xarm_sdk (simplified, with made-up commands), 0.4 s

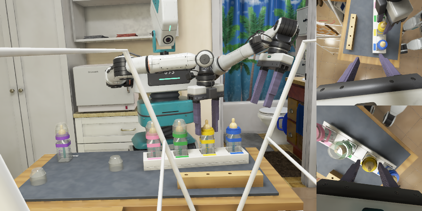R 492 42 990, 0 0 -100, -24 97 0, 63. L 584 204 1095, 0 -34 -94, -100 1 0, 70. Base. Camera 1483 -352 1285, -96 21 -18, 22 97 -5
right.set_servo_cartesian([491.8, 41.8, 989.7, 179.7, 0.0, -166.1])
right.set_gripper_position(421)
left.set_servo_cartesian([583.5, 204.1, 1094.8, 180.0, -20.0, -90.4])
left.set_gripper_position(465)
base.move(0.0, 0.0, 0.0)

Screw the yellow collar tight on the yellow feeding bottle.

right.set_servo_cartesian([491.5, 43.0, 989.5, 179.6, -0.1, -123.9])
right.set_gripper_position(322)
left.set_servo_cartesian([583.5, 204.1, 1094.9, 180.0, -20.0, -90.4])
base.move(0.0, -0.1, 0.0)
